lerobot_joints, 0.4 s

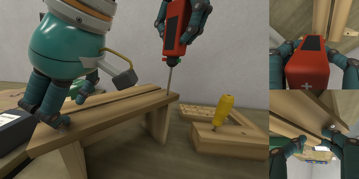R joints 104 33 -84 119 68 -58 -49, 355 121 973, 25 44 -86, -95 29 -12, 30, tips 0 -24 146, 12 23 147, -12 22 147. L joints 115 20 -72 64 -73 97 103, 457 -96 1097, -4 -3 -100, 83 55 -5, 34, tips 0 23 142, 12 -29 146, -12 -28 146. Torso joints 478. Base. Head 0 22. Camera 199 0 1069, 93 0 -37, 0 -100 0
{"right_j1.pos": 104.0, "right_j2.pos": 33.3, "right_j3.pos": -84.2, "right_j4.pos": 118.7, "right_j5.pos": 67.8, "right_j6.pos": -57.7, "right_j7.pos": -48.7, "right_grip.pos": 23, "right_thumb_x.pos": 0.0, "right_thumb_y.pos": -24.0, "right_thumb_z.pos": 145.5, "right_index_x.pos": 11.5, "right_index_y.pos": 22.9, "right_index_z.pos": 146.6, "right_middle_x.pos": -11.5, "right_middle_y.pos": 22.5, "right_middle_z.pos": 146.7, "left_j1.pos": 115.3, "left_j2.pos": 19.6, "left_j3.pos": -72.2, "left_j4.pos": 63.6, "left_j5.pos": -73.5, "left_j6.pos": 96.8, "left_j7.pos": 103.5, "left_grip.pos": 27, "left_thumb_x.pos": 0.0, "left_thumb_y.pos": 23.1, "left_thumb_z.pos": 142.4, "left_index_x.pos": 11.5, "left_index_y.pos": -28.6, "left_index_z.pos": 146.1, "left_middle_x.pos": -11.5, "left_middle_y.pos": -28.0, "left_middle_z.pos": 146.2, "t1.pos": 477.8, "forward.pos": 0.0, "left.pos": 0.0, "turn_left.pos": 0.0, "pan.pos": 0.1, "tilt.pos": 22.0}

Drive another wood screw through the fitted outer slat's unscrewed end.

{"right_j1.pos": 103.8, "right_j2.pos": 32.8, "right_j3.pos": -84.7, "right_j4.pos": 119.0, "right_j5.pos": 66.8, "right_j6.pos": -58.0, "right_j7.pos": -47.9, "right_grip.pos": 32, "right_thumb_x.pos": 0.0, "right_thumb_y.pos": -24.2, "right_thumb_z.pos": 145.6, "right_index_x.pos": 11.5, "right_index_y.pos": 43.5, "right_index_z.pos": 150.0, "right_middle_x.pos": -11.5, "right_middle_y.pos": 23.0, "right_middle_z.pos": 147.0, "left_j1.pos": 116.4, "left_j2.pos": 19.5, "left_j3.pos": -72.0, "left_j4.pos": 62.8, "left_j5.pos": -72.8, "left_j6.pos": 98.3, "left_j7.pos": 101.9, "left_grip.pos": 16, "left_thumb_x.pos": 0.0, "left_thumb_y.pos": -18.2, "left_thumb_z.pos": 117.9, "left_index_x.pos": 11.5, "left_index_y.pos": 12.3, "left_index_z.pos": 128.3, "left_middle_x.pos": -11.5, "left_middle_y.pos": 12.3, "left_middle_z.pos": 128.3, "t1.pos": 476.8, "forward.pos": 0.0, "left.pos": 0.0, "turn_left.pos": 0.0, "pan.pos": 0.1, "tilt.pos": 22.0}
